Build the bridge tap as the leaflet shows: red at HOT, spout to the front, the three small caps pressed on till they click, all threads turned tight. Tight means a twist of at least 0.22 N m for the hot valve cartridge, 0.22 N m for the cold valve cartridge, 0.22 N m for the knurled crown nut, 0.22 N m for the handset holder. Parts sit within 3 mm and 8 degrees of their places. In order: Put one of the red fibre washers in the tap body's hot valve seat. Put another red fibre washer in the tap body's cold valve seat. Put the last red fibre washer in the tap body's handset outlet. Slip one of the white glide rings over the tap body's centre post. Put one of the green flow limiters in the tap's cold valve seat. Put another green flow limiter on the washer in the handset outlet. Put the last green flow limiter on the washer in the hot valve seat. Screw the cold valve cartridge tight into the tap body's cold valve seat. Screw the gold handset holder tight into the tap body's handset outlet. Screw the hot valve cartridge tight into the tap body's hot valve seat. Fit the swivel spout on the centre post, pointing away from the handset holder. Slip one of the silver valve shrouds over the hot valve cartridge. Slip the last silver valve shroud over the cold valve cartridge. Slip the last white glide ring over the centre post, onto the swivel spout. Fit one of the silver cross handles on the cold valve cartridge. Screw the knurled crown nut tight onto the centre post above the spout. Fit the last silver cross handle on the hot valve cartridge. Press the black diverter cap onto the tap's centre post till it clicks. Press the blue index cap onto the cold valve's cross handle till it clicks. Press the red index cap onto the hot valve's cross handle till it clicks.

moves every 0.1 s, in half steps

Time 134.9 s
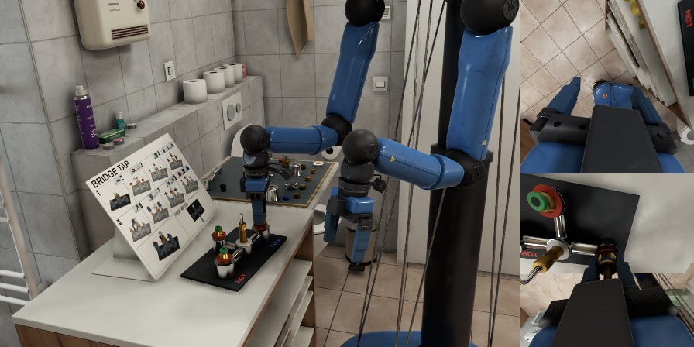C521 R495649546500600500527500596033e556602596 L541637478482598492457500590094e619607515

R498498500500610500500
R498498502500610500500
R500498502500608500500
R500498502500608500500
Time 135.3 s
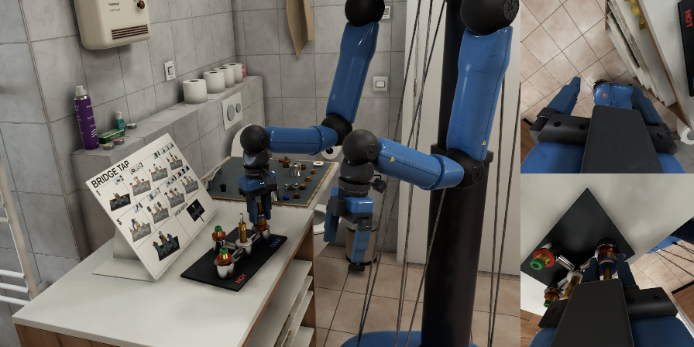C521 R495649546500600500589500545033e556602596 L541637478482598492457500590094e619607515

R500498502500610500500
R500498502500610500500
R500498502500584500500
R500498502500540500500
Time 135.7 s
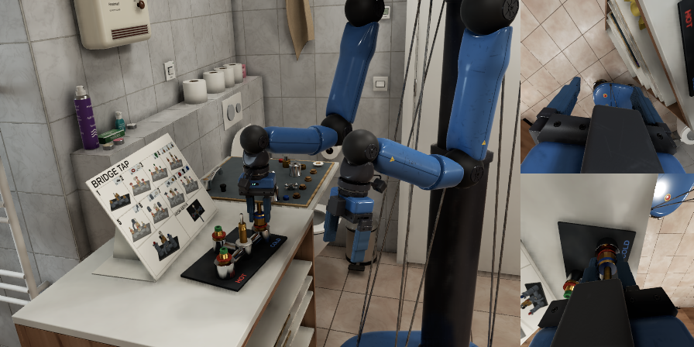C521 R495649546500600500598500478033e556602596 L541637478482598492457500590094e619607515

hold
hold
R500498502500500500512
hold
hold
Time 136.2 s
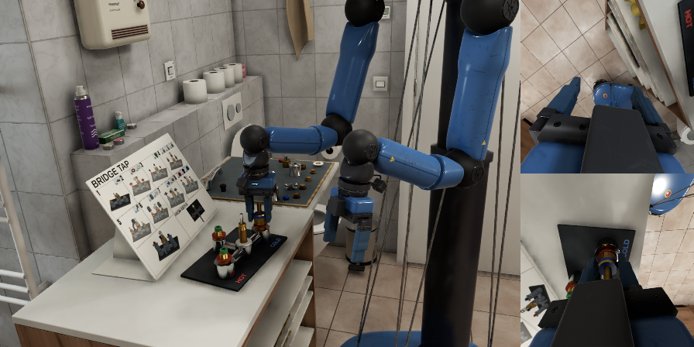C521 R495649546500600500597500476045e556602596 L541637478482598492457500590094e619607515

hold
R500498500500492500500
R500500500500452500500
R500500500500412500500
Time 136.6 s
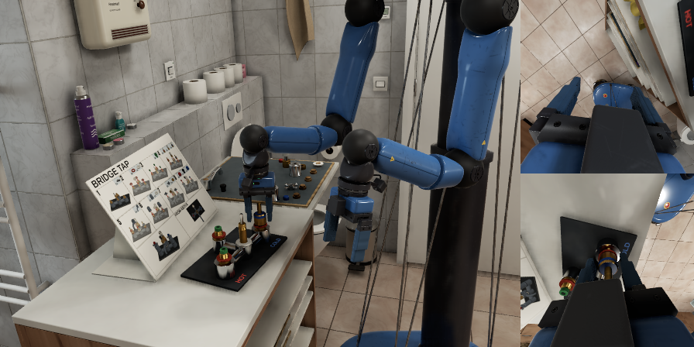C521 R495649546500600500600500501045e556602596 L541637478482598492457500590094e619607515

R502500500500394500500
R502500500500392500500
R500500500500392500500
R500498500500392500500
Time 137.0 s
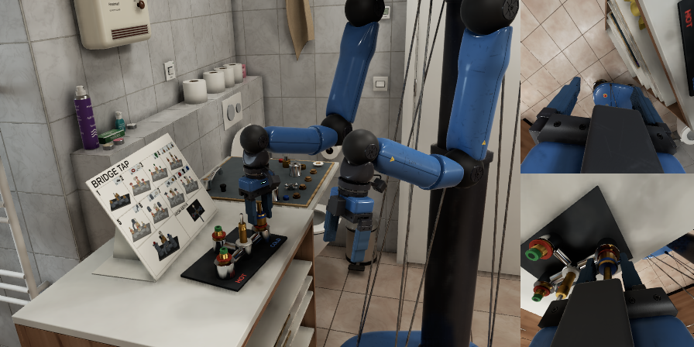C521 R495649546500600500567500574045e556602596 L541637478482598492457500590094e619607515

R500498500500392500500
R500500500500390500500
R500500500500390500500
R500500500500392500500
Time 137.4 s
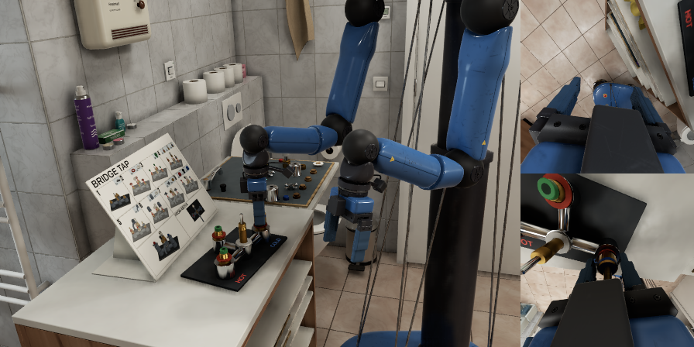C521 R495649546500600500491500600045e556602596 L541637478482598492457500590094e619607515

R500498500500392500500
R500498500500392500500
R500500500500392500500
R500500502500390500500
